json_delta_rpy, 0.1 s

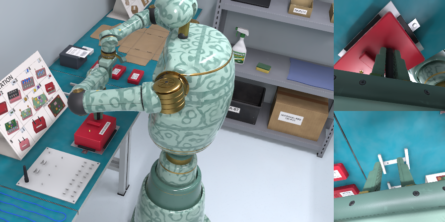R 412 -251 130, 0 -1 -100, 12 99 0, 30. L 385 -14 78, -1 0 -100, -87 -50 0, 14. Base. Camera -62 1337 1226, 8 -79 -61, -98 -18 10

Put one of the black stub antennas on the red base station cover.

{"left": {"grip": 0.27}}
